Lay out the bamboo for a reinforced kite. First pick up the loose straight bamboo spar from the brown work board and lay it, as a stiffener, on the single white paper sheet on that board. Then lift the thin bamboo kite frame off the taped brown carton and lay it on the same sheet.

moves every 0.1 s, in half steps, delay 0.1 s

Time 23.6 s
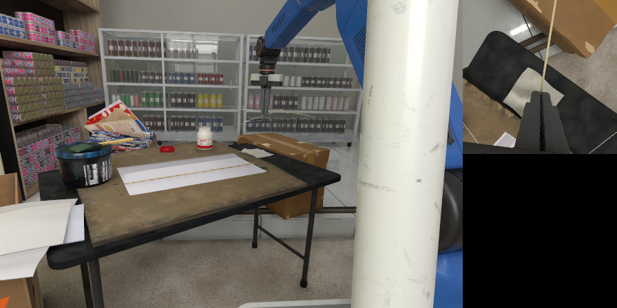C516 R538543554500600500587500451002

R431478411501520502500
R431482411501518502500
R431486411498518501500
R430490409498520501500
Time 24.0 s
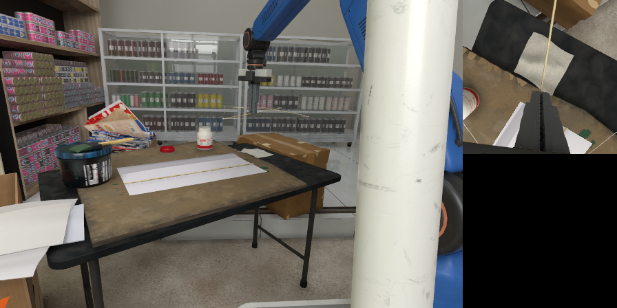C516 R523539535500600501579501439002

R430494409498520501500
R432494408499518503500
R432500408499518503500
R431500411498520501500
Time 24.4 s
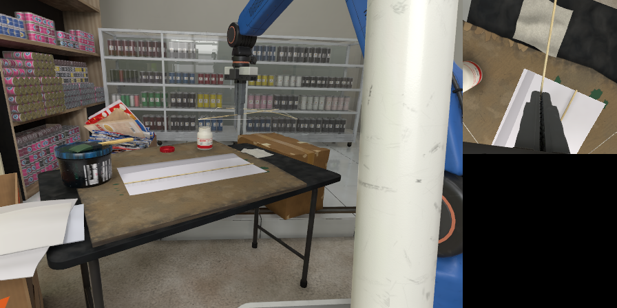C516 R508538516500600500570500428002

R429506412498520501500
R429512412498520501500
R429520416499518503500
R428530421499516503500
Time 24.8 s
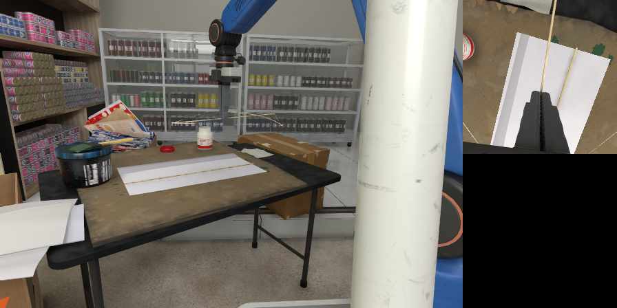C516 R493540497500600500558500419002

R429542427498514501500
R430554435500510500500
R434570446
R440580457
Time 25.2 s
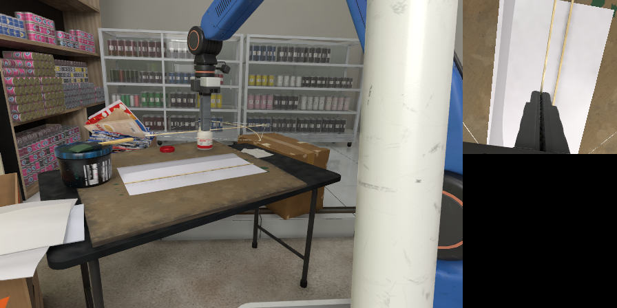C516 R478550481501600500549500413002

R446586465
R450584470
R461572477
R475556484
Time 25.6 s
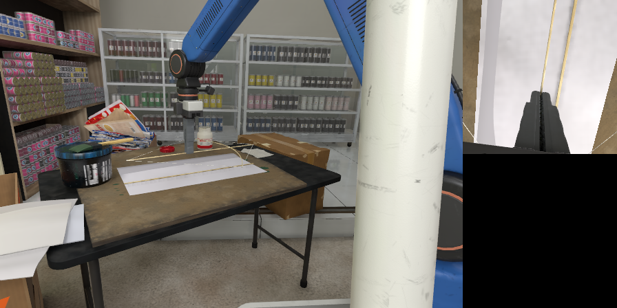C516 R466568473501600500549499413002

R486538491
R494526496
R499512498
hold
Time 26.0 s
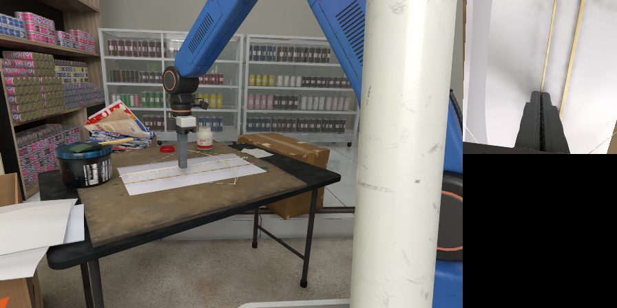C516 R462578471500600500549500413002

hold
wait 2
R503496501
hold
R503496501
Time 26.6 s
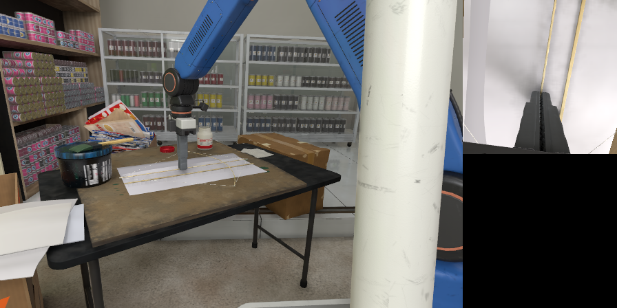C516 R462579471500600500549500413002

hold
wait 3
R502500499500500500518
hold
hold
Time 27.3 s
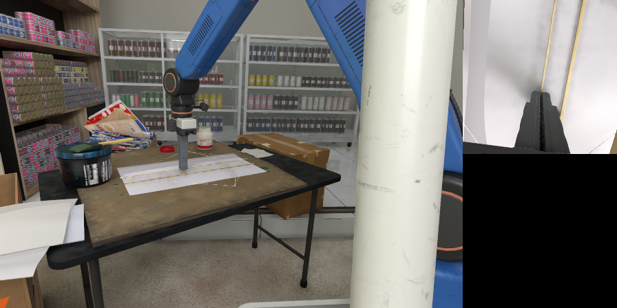C516 R463579471500600500549500413002

hold
hold
hold
R499494498
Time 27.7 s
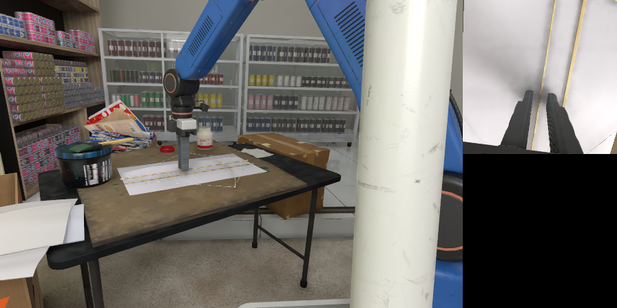C516 R463580471500600500549500413020

R499482498
R502466499500500500540
R502442499500500500540
R502422499500500500540
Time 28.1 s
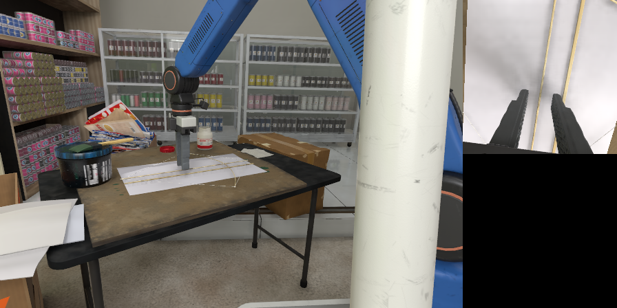C516 R463577471500600500549500413050

R502408499
R502404499
R500406500
R501414497
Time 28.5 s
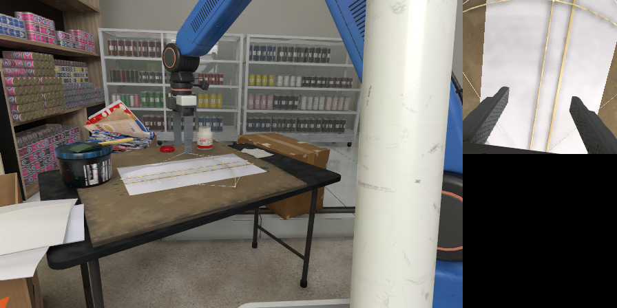C516 R463559471500600500549500413090

R501434497
R502456499
R502478499
R502490499
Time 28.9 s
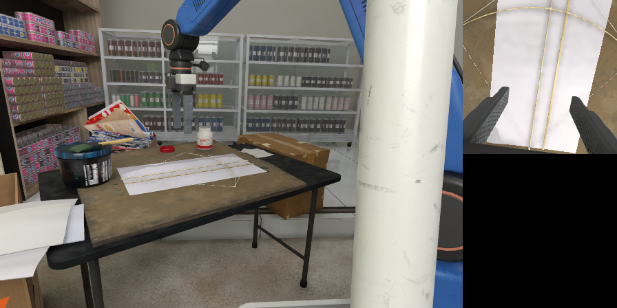C516 R463545471500600500549500413090

hold
hold
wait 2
R499496498
hold
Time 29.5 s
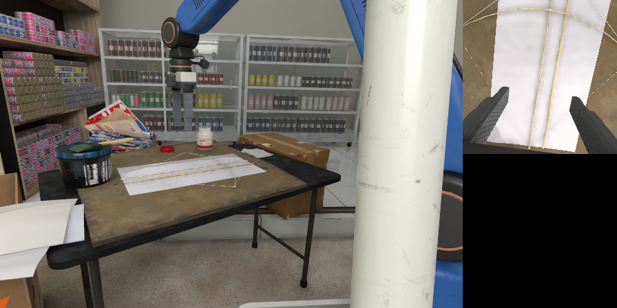C516 R463545471500600500549500413090

hold
R501496497
hold
hold
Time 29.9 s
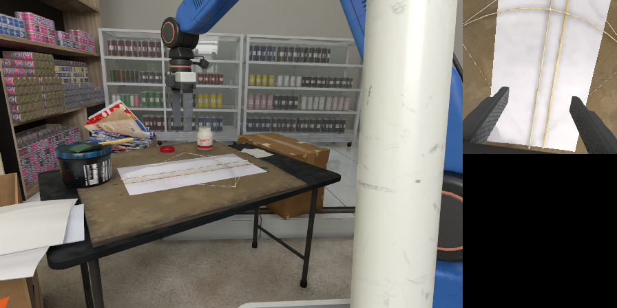C516 R463545471500600500549500413090

hold
hold
hold
hold
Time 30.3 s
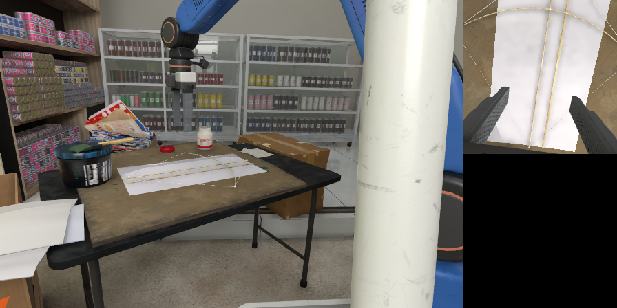C516 R463545471500600500549500413090

done
